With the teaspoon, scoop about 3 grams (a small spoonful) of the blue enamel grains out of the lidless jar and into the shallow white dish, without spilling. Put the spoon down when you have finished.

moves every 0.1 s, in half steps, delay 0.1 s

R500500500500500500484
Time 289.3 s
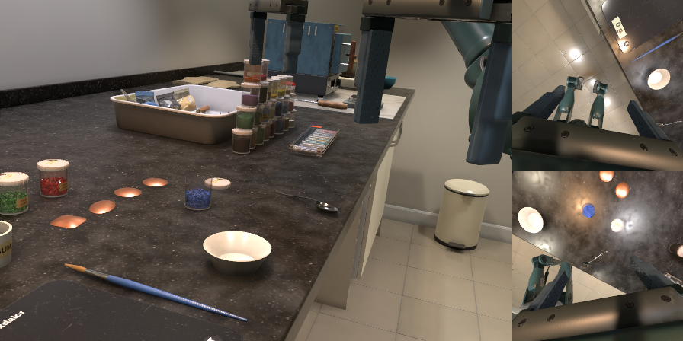C516 R507517451499600500458499591110e575474480 L530519340501600500459500591110e583476288

R503502501500506496500
R508508502500516491470
R515518506497530481500
R521528509493546472472
R526538513492558465500
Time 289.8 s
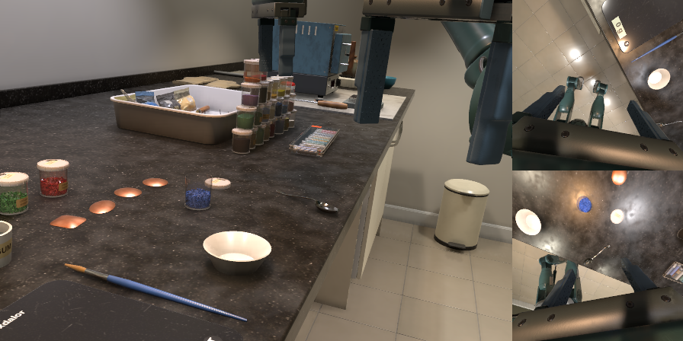C516 R510521452512599496479506598072e573474479 L530519340501600500459500591110e583476288

R526546513492564461474e485502497
R526552513494566460500
R525562511494566460500
R525574509492564461500
R526586506492562461500e489528513
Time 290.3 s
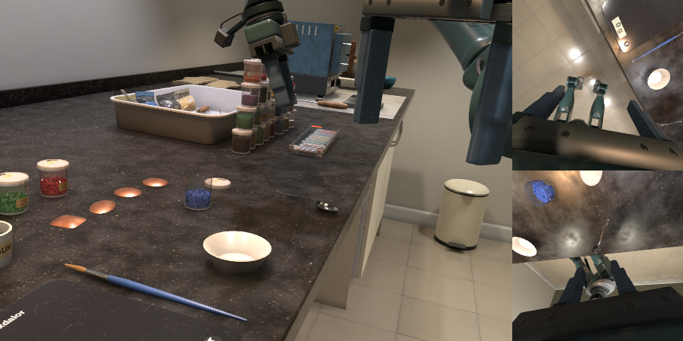C516 R517536455538588473541510591046e569477481 L530519340501600500459500591110e583476287

R525590500493556467500e491526512
R525586495496546472500e497538523
R519568494497532481500e500542525
R513548495499520489500
R506526494500510496500
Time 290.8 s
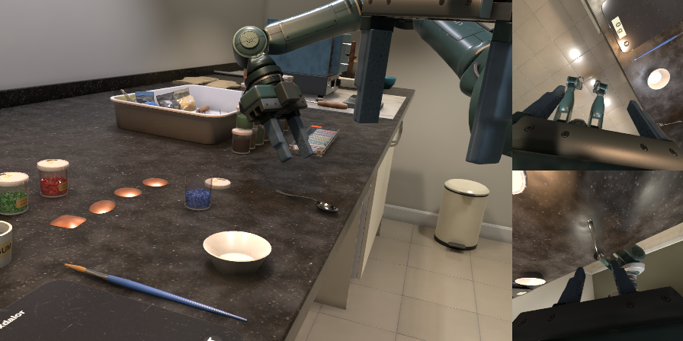C516 R522557454543577453573500568046e568486485 L530519340501600500459500591110e583476288

R503508496
hold
hold
R500500500500500500478
R504508495
R510520492
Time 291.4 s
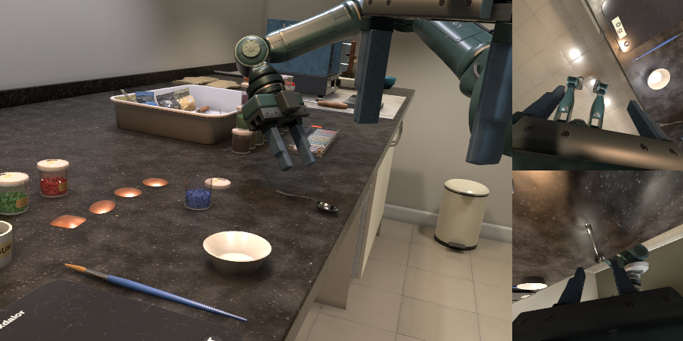C516 R523558453543577452574500567046e568486485 L530519340501600500459500591110e583476288

R514532488
R515540485
R514540488
R511536491
R508530493
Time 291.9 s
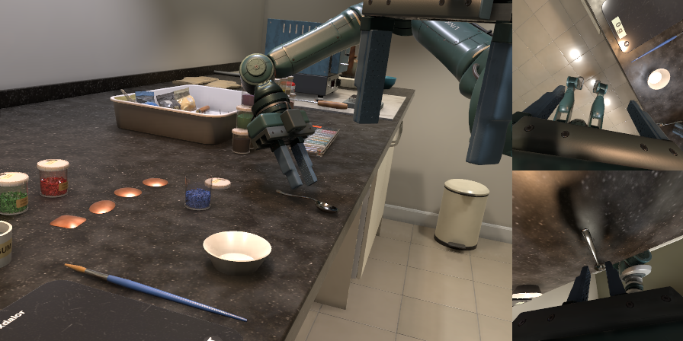C516 R526567450543577452574500567024e567489486 L530519340501600500459500591110e583476288

R504522495
R502514499
R500508500
R500504500
hold
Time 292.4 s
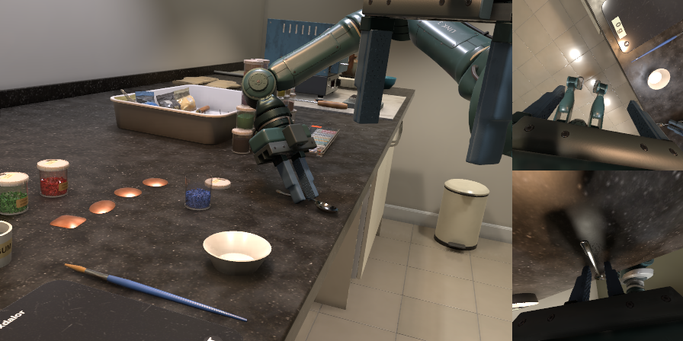C516 R527571449543577452574500567024e567490487 L530519340501600500459500591110e583476288

hold
R500502500
R500500500500500500476
hold
hold
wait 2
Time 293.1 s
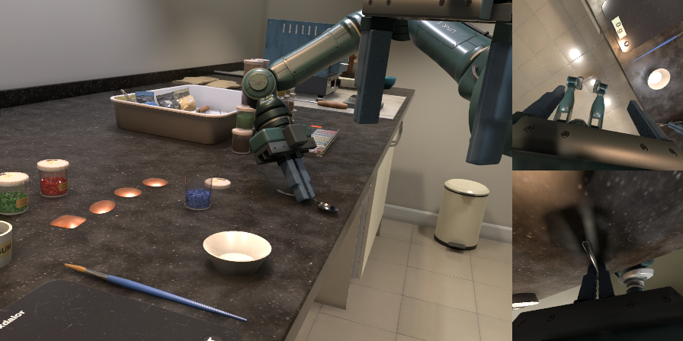C516 R527571449543577452574500567005e567490487 L530519340501600500459500591110e583476288

hold
R500498500
R500488500
R497472499
R493448499503504501500
R487426501505508502500e524478498
R472414499511516503500e528490505
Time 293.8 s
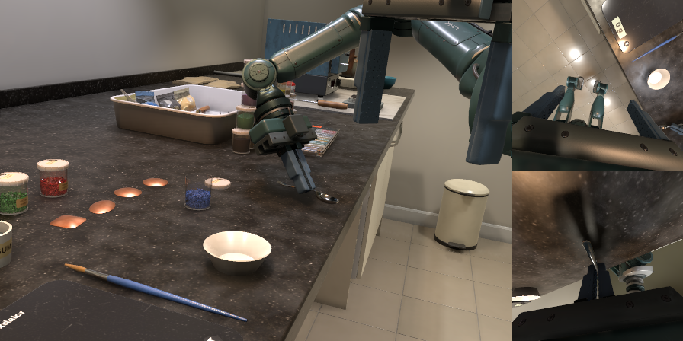C516 R526563450542578453575500566005e570486486 L530519340501600500459500591110e583476288

R455412502518526504500e520492503
R437426503524536507500e506494499
R424442503531544510500e494492494
R421464505533548509500
R419482506534550511500
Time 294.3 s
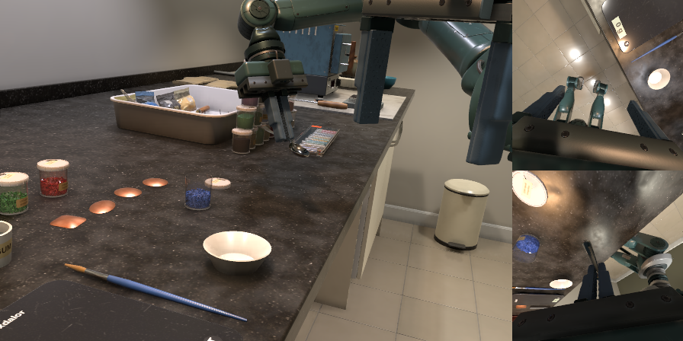C516 R511544451523589461592493539005e571483485 L530519340501600500459500591110e583476288

R419496506534550511500
R420506508534548511500
R429514508531544510500
R439518506525538509500
R457516505518526508500
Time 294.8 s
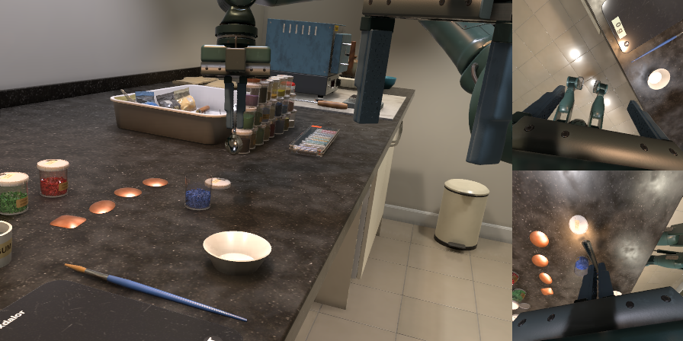C516 R491544453503599484600496494005e561475474 L530519340501600500459500591110e583476288

R474512503512516505500
R488506502
hold
R500502500
R500502500500500500500
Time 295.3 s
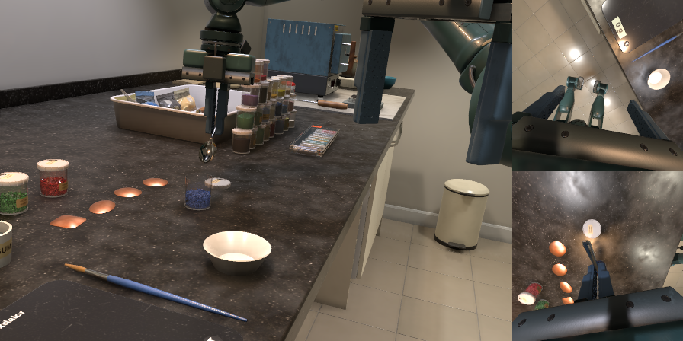C516 R486546454499600491599500484005e558474472 L530519340501600500459500591110e583476288

R500500500502500499500
R499500498508500498500
R498502492514502497500
R495506487524502494500e472484463
R493508483532502491500e462494460
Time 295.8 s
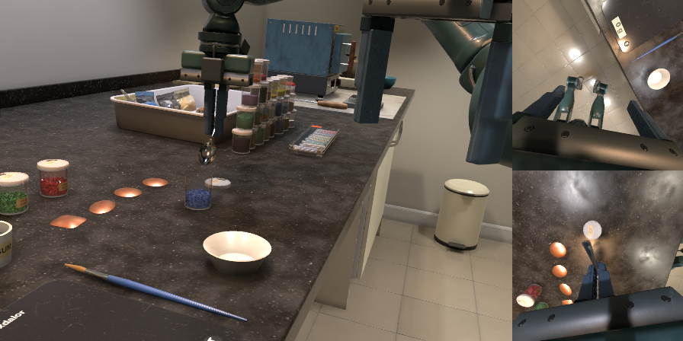C516 R485546452501600502599499483005e554471467 L530519340501600500459500591110e583476288

R491510480536500491500e456502458
R495512478536500491500e453506457
R496518477535500492500e455506456
R496522477532500496500e457508455
R497524483524500498500e467510466
